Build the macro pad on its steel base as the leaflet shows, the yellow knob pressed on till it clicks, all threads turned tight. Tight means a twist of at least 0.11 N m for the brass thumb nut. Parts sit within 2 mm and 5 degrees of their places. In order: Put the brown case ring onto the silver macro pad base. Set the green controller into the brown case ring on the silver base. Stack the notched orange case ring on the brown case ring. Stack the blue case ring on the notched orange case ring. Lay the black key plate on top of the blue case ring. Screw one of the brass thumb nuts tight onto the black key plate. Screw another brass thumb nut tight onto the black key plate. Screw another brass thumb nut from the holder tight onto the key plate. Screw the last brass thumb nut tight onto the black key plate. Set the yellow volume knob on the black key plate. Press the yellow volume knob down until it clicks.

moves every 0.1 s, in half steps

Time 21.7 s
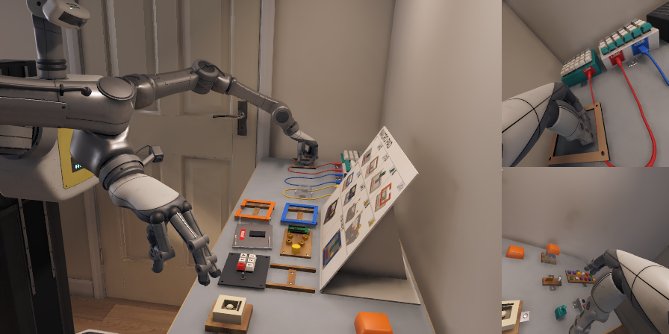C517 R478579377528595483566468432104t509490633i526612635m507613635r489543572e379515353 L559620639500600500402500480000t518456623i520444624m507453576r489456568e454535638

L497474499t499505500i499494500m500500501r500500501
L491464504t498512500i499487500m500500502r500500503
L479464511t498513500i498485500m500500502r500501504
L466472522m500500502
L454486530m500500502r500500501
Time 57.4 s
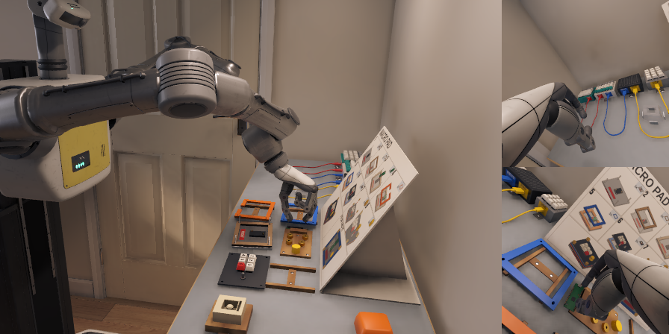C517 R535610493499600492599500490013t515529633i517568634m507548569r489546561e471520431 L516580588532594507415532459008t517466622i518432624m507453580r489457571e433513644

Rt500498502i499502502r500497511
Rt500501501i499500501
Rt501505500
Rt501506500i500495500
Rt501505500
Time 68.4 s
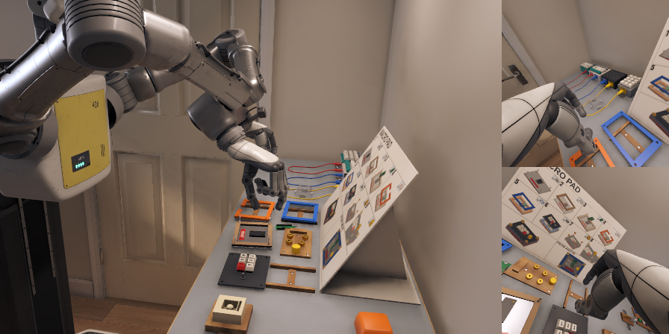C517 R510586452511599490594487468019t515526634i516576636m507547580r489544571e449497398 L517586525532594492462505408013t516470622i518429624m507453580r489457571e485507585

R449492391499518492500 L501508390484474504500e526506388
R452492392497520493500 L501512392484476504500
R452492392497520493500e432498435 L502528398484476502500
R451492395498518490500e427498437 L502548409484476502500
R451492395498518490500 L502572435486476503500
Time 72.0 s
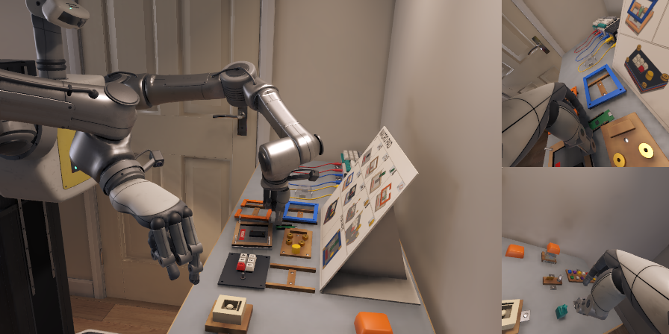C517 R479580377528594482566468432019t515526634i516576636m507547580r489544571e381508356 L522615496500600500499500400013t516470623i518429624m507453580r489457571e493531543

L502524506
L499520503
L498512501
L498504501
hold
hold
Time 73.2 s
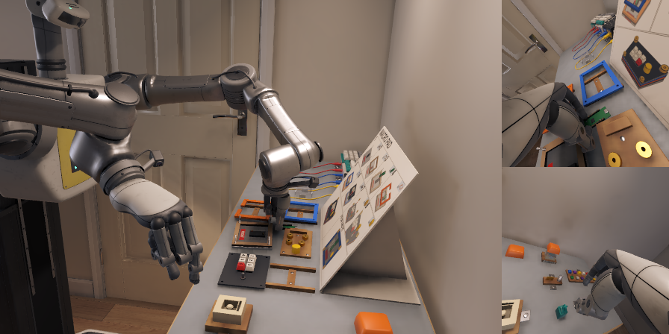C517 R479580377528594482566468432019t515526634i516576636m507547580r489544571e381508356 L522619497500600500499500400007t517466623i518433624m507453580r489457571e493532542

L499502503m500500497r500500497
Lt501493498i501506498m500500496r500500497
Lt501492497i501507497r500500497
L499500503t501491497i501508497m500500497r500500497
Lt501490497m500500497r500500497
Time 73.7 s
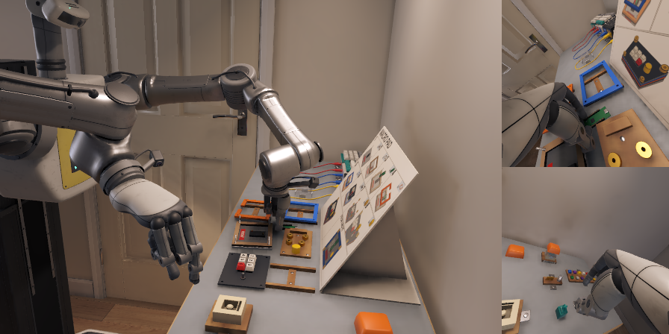C517 R479580377528594482566468432019t515526634i516576636m507547580r489544571e381508356 L522619497500600500499500400007t517466623i518433624m507453575r489456567e493533542

Lt501490496i502509496m500500497r500499497
Lt501489496i502510496m500500497r500499497
hold
Lt501488496m500500497r500499498
L499498503
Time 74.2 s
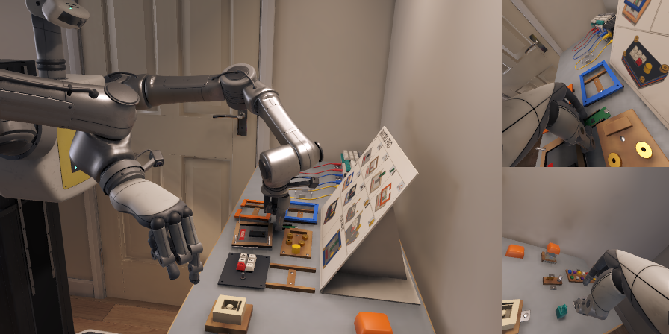C517 R479580377528594482566468432019t515526634i516576636m507547580r489544571e381508356 L522619497500600500499500400007t517466623i519433624m507452571r489455563e493533542

L499490503t501488496m500499497r500499498
L499482503
L497478503
R497496503 L496478502
L498476501
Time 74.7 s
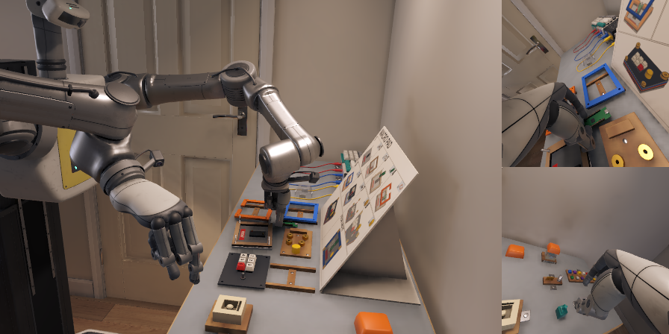C517 R479580377528594482566468432019t515526634i516576636m507547580r489544571e381508356 L522616497500600500499500400008t517466623i519432624m507451568r489454561e493530543

L499478503
L499486503
hold
hold
hold
L496480502
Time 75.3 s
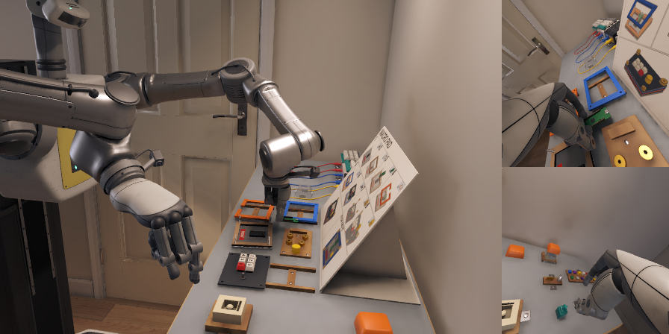C517 R479580377528594482566468432019t515526634i516576636m507547580r489544571e381508356 L522613497500600500499500400008t517466623i519432624m507451568r489454561e493529543

L491458499
L478438487501502497500e488450486
L461434473e482442471
L440454458501502497500e482458460
L430482449499502498500e487488458
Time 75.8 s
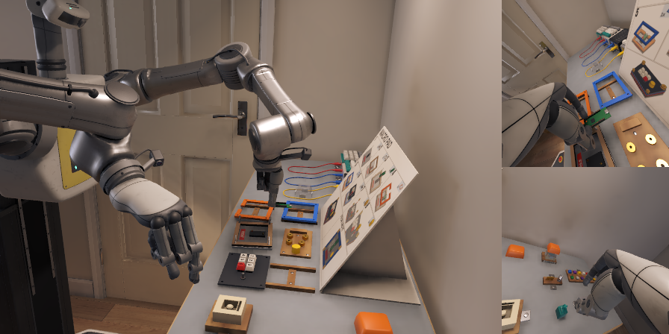C517 R478580377528594482566468432019t515526634i516576636m507547580r489544571e381509356 L515601491502600500498500400008t517466623i519432624m507451568r489454561e490518539

L433516452499502498500
L446540462499502498500
L466548479500502500500
L484538493
L496520502500500500500
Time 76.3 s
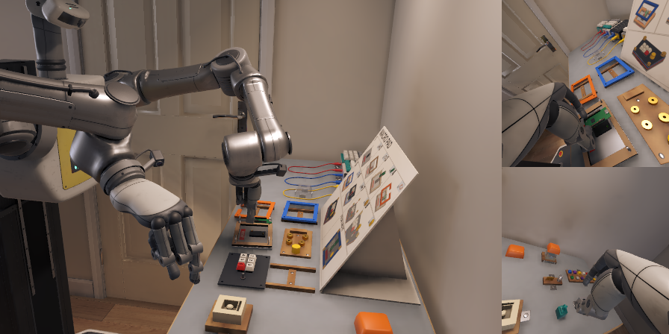C517 R479580377528594482566468432019t515526634i516576636m507547580r489544571e381508356 L504608483503600501496501400008t517466623i519432624m507451568r489454561e489522531

hold
hold
hold
L499510498499502498500
L502522495500502496500
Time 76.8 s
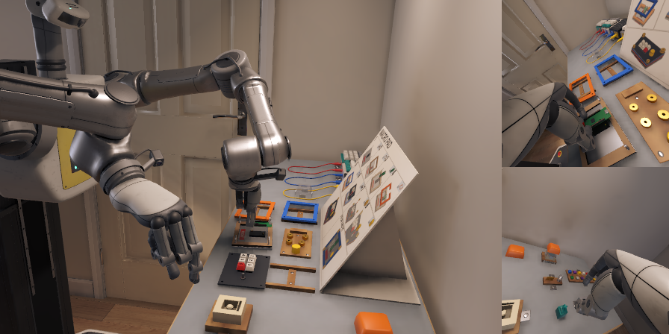C517 R479580377528594482566468432019t515526634i516576636m507547580r489544571e381508356 L504611482504600501496501400008t517466623i519432624m507451568r489454561e489523531

L500522496
L501512497
L501506502
L499506503
L497506503
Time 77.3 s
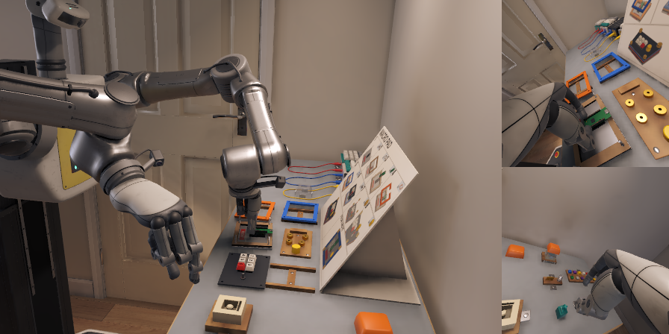C517 R479580377528594482566468432019t515526634i516576636m507547580r489544571e381508356 L504614482505600501495501400008t517466623i519432624m507451568r489454561e489526529

L496506502
L499504503500502500500
hold
hold
hold
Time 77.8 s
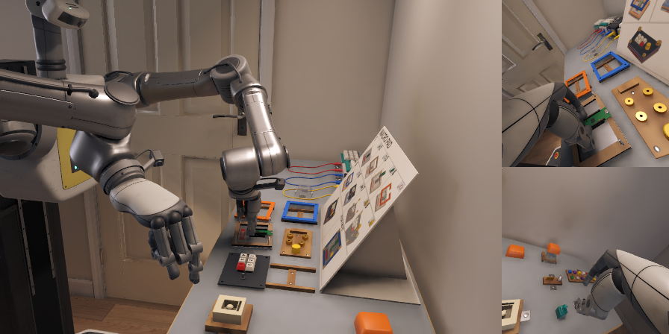C517 R479580377528594482566468432019t515526634i516576636m507547580r489544571e381508356 L504615482505600501495501400007t517465623i519432624m507451568r489454561e489526529

Lt501492497i501509496r500499500
Lt500497499i500503499r500499500
Lt500501500i500499500r500501500
Lr500501500
Lt500502500i500499500
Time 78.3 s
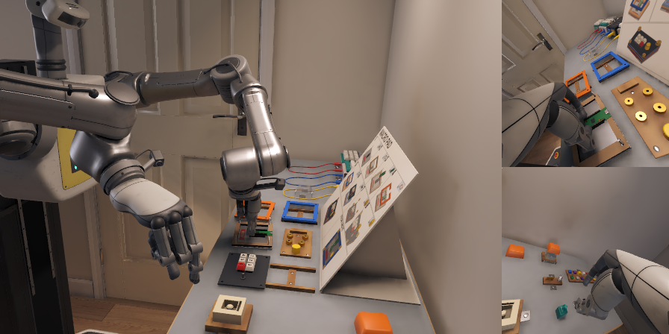C517 R479580377528594482566468432019t515526634i516576636m507547580r489544571e381508356 L504615482505600501495501400009t517466623i518431624m507451568r489455561e489526529

L496498502t500503500i500497500m500501504r500501503
Li500498500m500501506r500501506
Lm500500506r500502507
Lm499500507r500501506
Lm499500506r500500504
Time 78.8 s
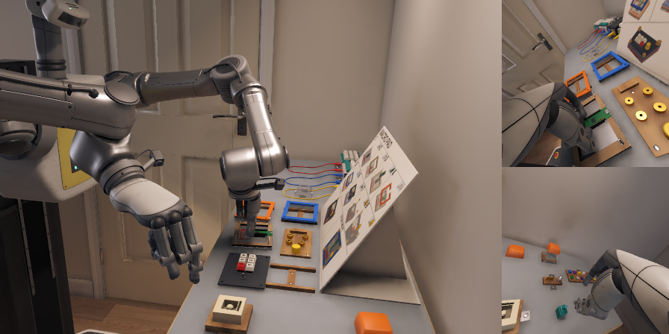C517 R479580377528594482566468432019t515526634i516576636m507547580r489544571e381508356 L504615481505600501495501400012t516469622i518429624m507453577r489457569e489526529

Lm500501505r500500503
Lm500500502
Lm500500501
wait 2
L499484503
L499466503
L499452503
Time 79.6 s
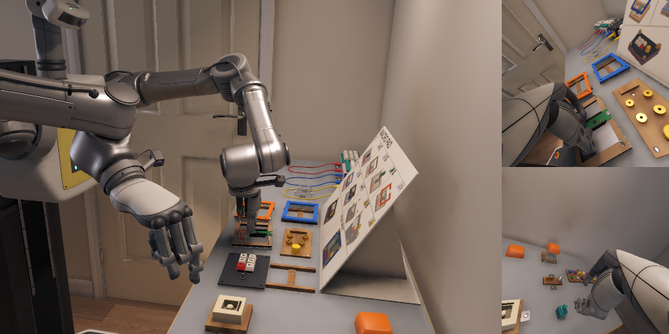C517 R479580377528594482566468432019t515526634i516576636m507547580r489544571e381508356 L504612482505600501495501400012t516469622i518429624m507453580r489457571e489525529

L499446503
L499452503
L499462503
L498480501
hold
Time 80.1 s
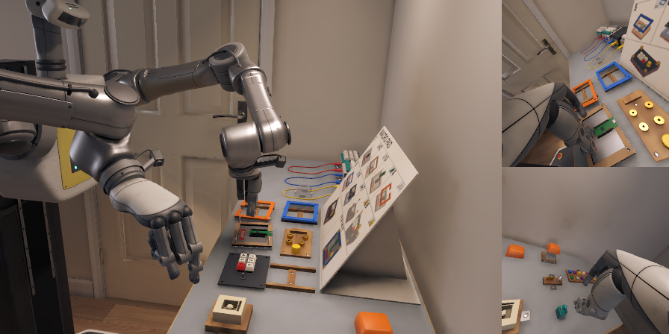C517 R479580377528594482566468432019t515526634i516576636m507547580r489544571e381508356 L504602482505600501495501400012t516469622i518429624m507453580r489457571e488518531

hold
L497498503
Li499500500
Lt499503503i499496504m500500505
L499498503t497514510i500482511m499495524
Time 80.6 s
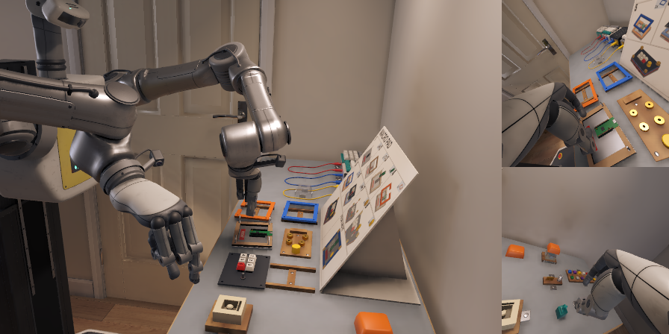C517 R479580377528594482566468432019t515526634i516576636m507547580r489544571e381508356 L504602482505600501495501400015t516471625i517426627m507453584r489457571e488518531

Lt494529512i503469511m498470547
Lt494534506i505469505m497444546
Lt496526500i506479500m501447527
Lt498514498i505490498m503464507
Lm503484500
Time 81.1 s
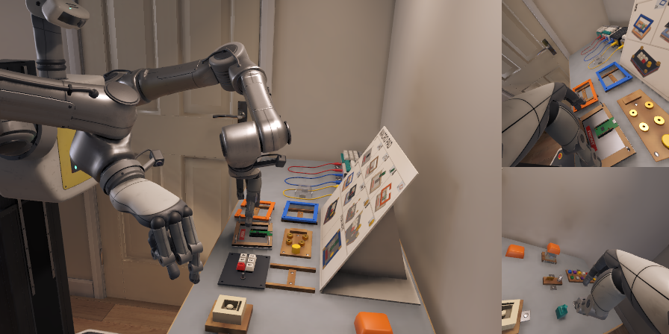C517 R479580377528594482566468432019t515526634i516576636m507547580r489544571e381508356 L504602482505600501495501400102t509509633i524390636m507392635r489457571e488518531

Lm501493500
Lt501496500i501498499m500503500
L499498507499506498500t501493501i501500499m500508500
L501498513498516494500t502491500i501503499m500511500
L504498520496526491500t502490500i500505499m500511500
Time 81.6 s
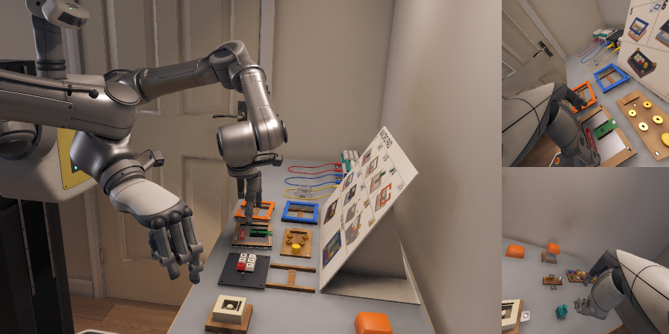C517 R479580377528594482566468432019t515526634i516576636m507547580r489544571e381508356 L505602483508600500487500401088t510501634i526396637m507398635r489457571e488517532

L503498524496532491500t502490500m500511500
L504498526495536489500t502490500i500506499m500510500
L505498528497538488500t502489500i500508499m500510500
L505498528499536487500t502489500i500510500m500510500
L505498528499536487500t502489500i500510500m500511500
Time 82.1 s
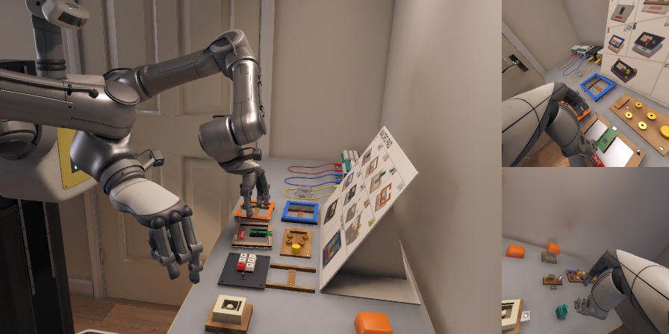C517 R479580377528594482566468432019t515526634i516576636m507547580r489544571e381509356 L507602489516598493457501410056t513484634i525409635m507415635r489457571e488510540

L504498526498536486500t502490500i500510500m500511500
L505498528500536485500t501491501i500510500m500511500
L505498528502536484500t501492501i500510500m500511500e493474520
L505498528503536486500t501492500i500511500m500505500
L504498526502534484500t501496500i500511500m500504500
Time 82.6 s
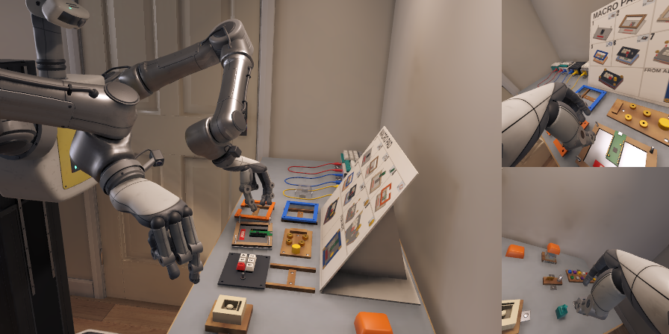C517 R479580377528594482566468432019t515526634i516576636m507547580r489544571e381508356 L509602495526596487431509428027t515471634i525426636m507429635r489457571e486503547

L505500528502534484500t501496500i500505500
L506498530506534489500t500500499i500501500
L509498533511536491500t500494498i500502499m500503499r500500499
L510498535514536492500t500499500i500502500m500499500r500500501
L510498535514536492500m500499500r500500501
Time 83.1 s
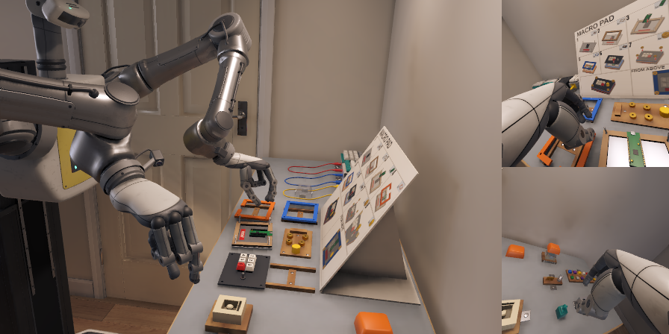C517 R479580377528594482566468432019t515526634i516576636m507547580r489544571e381508356 L512602503530594486413521455020t516467634i525431635m507431635r489457571e485499555

L510498535512534493500
L510498535513534495500
L511498537513536495500
L511498537514536492500e489482537
L511500537514536492500
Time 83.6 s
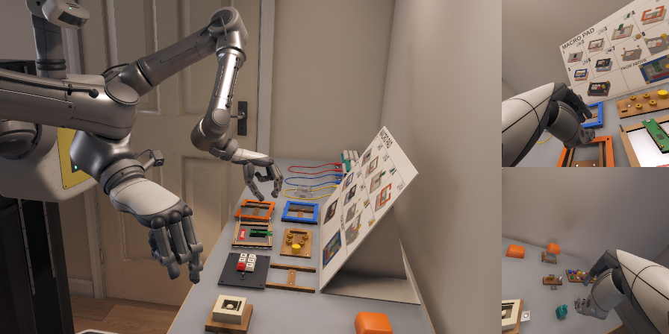C517 R479580377528594482566468432019t515526634i516576636m507547580r489544571e381508356 L515602511531594487405529487021t516468634i525431636m507431635r489457572e482495565

L510502535513534495500
L509504533513534495500
L508508529513532495500e494504550
L505510522509526496500e499516546
L502510514506516498500e504518535
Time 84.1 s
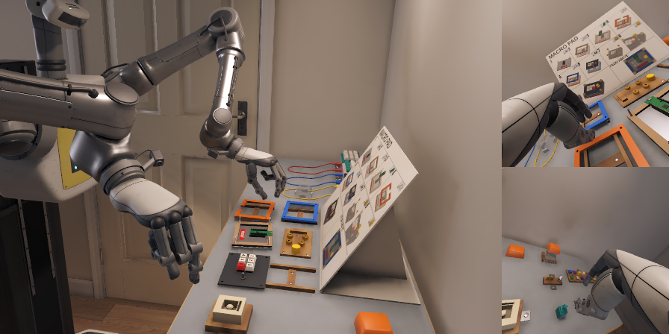C517 R479580377528594482566468432019t515526634i516576636m507547580r489544571e381509356 L517604518531594489407533516021t516468634i525431636m507431635r489457572e480494577

L500504506504508498500e503512518
L499502503
hold
hold
L499502503502500506500
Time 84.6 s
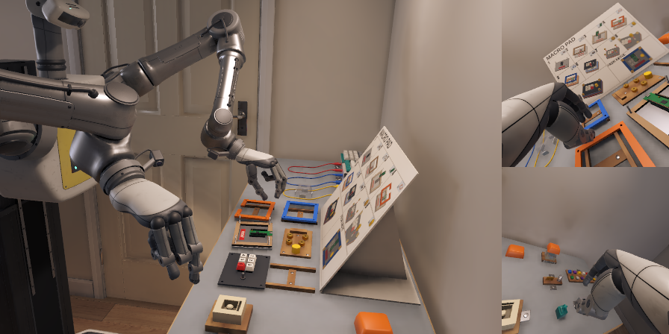C517 R479580377528594482566468432019t515526634i516576636m507547580r489544571e381509356 L517605518531594490407532518021t516468634i525431636m507431635r489457572e480496579

L501506502503500514500e499498507
L504510500507500523500e497500514
L505514502510500530500e497500514
L504516500511500532500e498500505
L504514498508500529500e502504504
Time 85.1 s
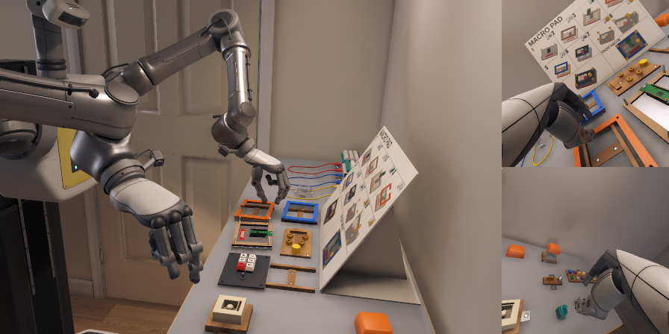C517 R479580377528594482566468432019t515526634i516576636m507547580r489544571e381508356 L517609518509600497402510519021t516468634i525431636m507431635r489457572e480495581

L501512497505502522500e505512502
L502512499503502514500e509514505
L501516502
L499522503
L497524503
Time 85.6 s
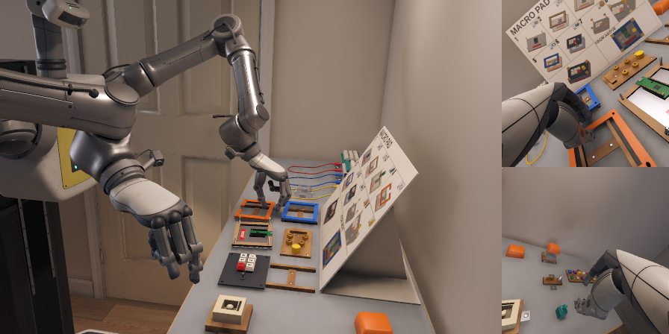C517 R479580377528594482566468432019t515526634i516576636m507547580r489544571e381508356 L518613518501600500402501520021t516468634i525431636m507431635r489457572e482498581

L497522503
L497514503
hold
hold
hold
Lt501497500i500504500m500503500
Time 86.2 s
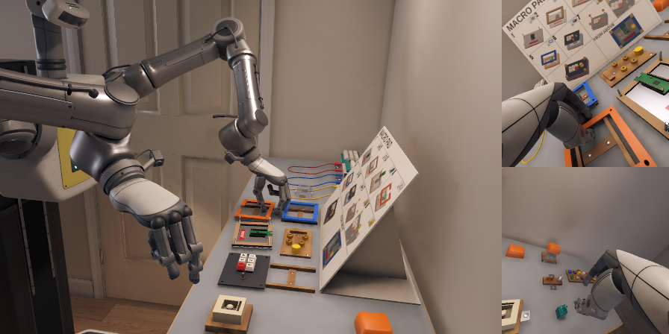C517 R479580377528594482566468432019t515526634i516576636m507547580r489544571e381508356 L517616518501600499402501520021t516468634i525431636m507431635r489457572e483501581

Lt501495500i500505500m500505500
Li500506500m500505500
Lt501496500i500506500m500505500
Lt501496500i500506500m500505500
Lt500498500i500502500m500505500
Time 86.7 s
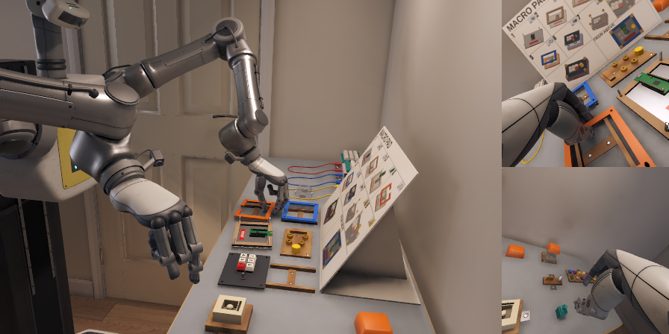C517 R479580377528594482566468432019t515526634i516576636m507547580r489544571e381508356 L518616518501600499402501520009t516463635i526439636m507438636r489457572e483501581

Li500502499m500501499
Lt501490497i499505498m500503498r500500498
Lt502482494i498509497m499507497r500500497
Lt502477491i498512495m499510495r500500497
Lt502479492r500500497
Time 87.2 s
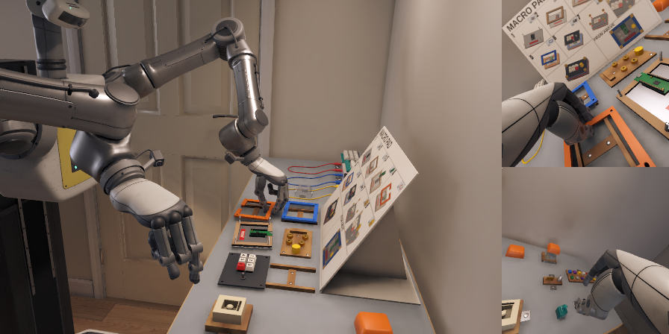C517 R479580377528594482566468432019t515526634i516576636m507547580r489544571e381508356 L518616518501600499402501520006t517461634i526440635m507439635r489457569e483501581

Lt502478492m499510495r500500497
Lt502478492i497511496r500500497
Lt502478492r500499497
Lt502478492r500499497
L499492503t502478492i497512496r500499497
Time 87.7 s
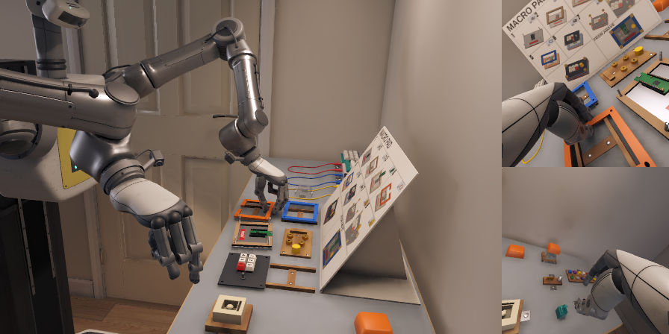C517 R479580377528594482566468432019t515526634i516576636m507547580r489544571e381508356 L517616518501600499402501520006t517461634i526440636m506439635r489456564e483501581

L499478503t502478492r500499497
L499472503500494500500t502478492
L498476501500486500500t502478492i498512495r500499498
L498482501500476500500t502478492r500499499
L497480499498466501500t502478492r500499499
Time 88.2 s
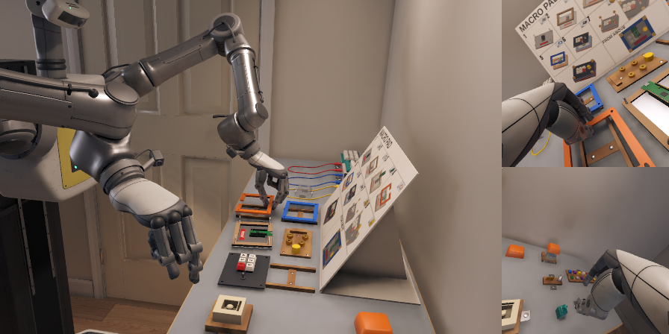C517 R479580377528594482566468432019t515526634i516576636m507547580r489544571e381508356 L518611518501600499400501508006t517462634i526440636m506439635r489454560e482498581

L495476498499462503500t502478492e500488468
L495476498501460502500t502478492
L494476496500458500500t502478492
L493478492500458500500t502478492m500509496
L490480491500460500500t502478492
